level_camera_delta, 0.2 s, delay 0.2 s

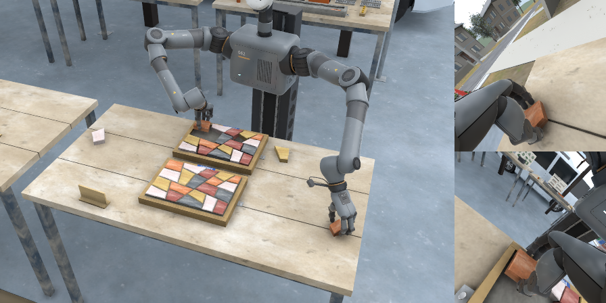R -114 1159 1654, 0 100 -1, 35 0 94, 51, tips 17 11 124, 26 79 125, 6 79 124, -14 43 57. L 395 1195 1061, 1 100 0, -42 0 91, 49, tips 17 -13 124, 26 -78 125, 6 -79 125, -13 -40 66. Base. Camera 1190, 0 63 78, 100 0 0

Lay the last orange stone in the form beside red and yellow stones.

R498512505500500500485t501517498i499492499m500491498r500500500 L500501500500500500478t499496500i500506500m500508500r500500499 B500500500
